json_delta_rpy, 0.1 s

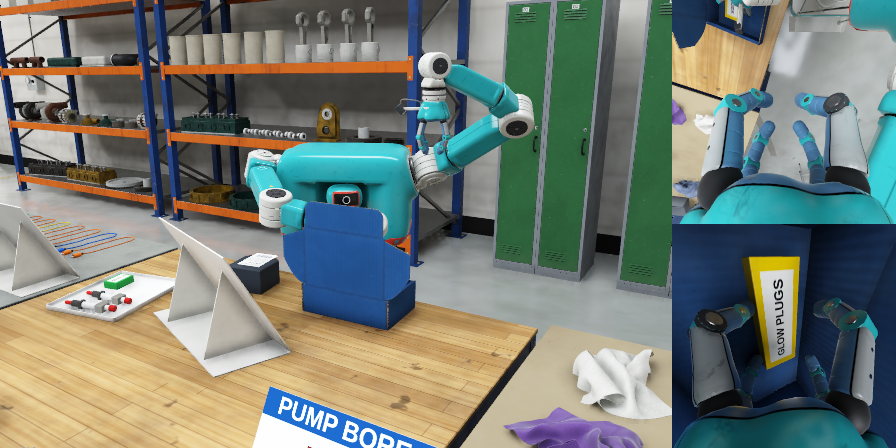R 450 112 836, 50 -13 -86, 35 -88 33, 82, tips 0 -48 123, 48 0 123, 0 47 123, -48 0 123. L 302 288 1224, -1 0 -100, -70 -71 0, 36, tips 0 25 123, 25 0 123, 0 -24 123, -24 0 123. Base. Camera 1894 339 1454, -95 -19 -26, -19 98 -2

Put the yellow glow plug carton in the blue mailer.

{"right": {"position": {"x": 4.9, "y": -2.0, "z": 0.9}, "rotation": {"roll": -0.6, "pitch": -0.4, "yaw": 0.4}}}
